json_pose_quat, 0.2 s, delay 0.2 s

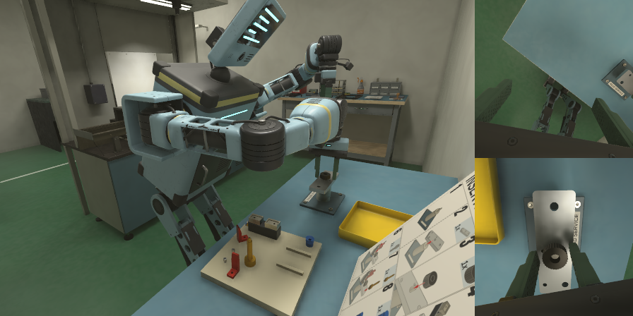R 474 45 101, 0 1 -100, -99 -14 0, 41. L 389 320 295, 0 1 -100, 38 -93 -1, 110. Base. Camera 625 -714 434, -51 79 -34, 85 53 -4
{"right": {"position": [0.474, 0.045, 0.101], "rotation": [0.001, -0.756, 0.655, 0.002], "gripper": 0.041}, "left": {"position": [0.389, 0.320, 0.295], "rotation": [0.003, -0.981, -0.193, 0.000], "gripper": 0.110}, "base": [0.000, 0.000, 0.000]}

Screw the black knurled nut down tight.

{"right": {"rotation": [0.000, -0.795, 0.607, 0.003]}, "left": {"position": [0.389, 0.320, 0.296]}}
